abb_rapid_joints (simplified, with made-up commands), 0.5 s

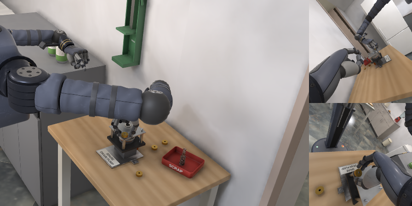R joints 88 44 -108 90 128 -73 -99, 455 -174 135, 0 1 -100, -68 73 0, 28, tips 15 25 124, 23 68 125, 6 68 125, -10 40 66, -22 39 60. L joints 40 57 -44 83 142 -72 -88, 502 222 201, 3 -64 -77, -3 77 -64, 0, tips 32 -78 95, 29 -109 121, 6 -40 64, -10 -38 59, -22 -37 55. Torso joints 793. Camera -303 -1082 958, 61 62 -50, 76 -64 12
T_ROB_R: MoveAbsJ [88.4,44.0,-107.8,90.2,127.9,-72.6,-98.9], v10, fine, tool0;
T_ROB_R: g_MoveTo 28.2;
T_ROB_R: Set_thumb [15.1,25.1,124.3];
T_ROB_R: Set_index [23.4,68.4,125.3];
T_ROB_R: Set_middle [6.3,68.2,124.8];
T_ROB_R: Set_ring [-9.7,40.2,65.9];
T_ROB_R: Set_little [-21.7,39.2,59.8];
T_ROB_L: MoveAbsJ [40.1,56.8,-44.3,82.6,141.9,-71.8,-88.1], v10, fine, tool0;
T_ROB_L: g_MoveTo 0.0;
T_ROB_L: Set_thumb [32.4,-78.0,94.7];
T_ROB_L: Set_index [29.1,-109.4,121.1];
T_ROB_L: Set_middle [5.7,-40.4,63.8];
T_ROB_L: Set_ring [-9.6,-37.6,59.2];
T_ROB_L: Set_little [-21.5,-37.5,54.7];
Set_torso [793.2];

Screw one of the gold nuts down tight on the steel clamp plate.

T_ROB_R: MoveAbsJ [91.0,28.0,-111.5,84.3,116.8,-97.4,-141.1], v150, fine, tool0;
T_ROB_R: g_MoveTo 27.7;
T_ROB_R: Set_thumb [14.9,26.1,124.3];
T_ROB_R: Set_ring [-9.7,40.3,65.5];
T_ROB_R: Set_little [-21.6,39.3,59.9];
T_ROB_L: MoveAbsJ [40.1,57.0,-44.2,83.0,141.9,-71.7,-87.9], v10, fine, tool0;
T_ROB_L: Set_thumb [32.6,-78.7,94.0];
T_ROB_L: Set_index [29.0,-109.9,121.9];
T_ROB_L: Set_middle [5.7,-40.4,63.7];
T_ROB_L: Set_ring [-9.6,-37.7,59.0];
T_ROB_L: Set_little [-21.3,-37.5,54.7];
Set_torso [791.2];
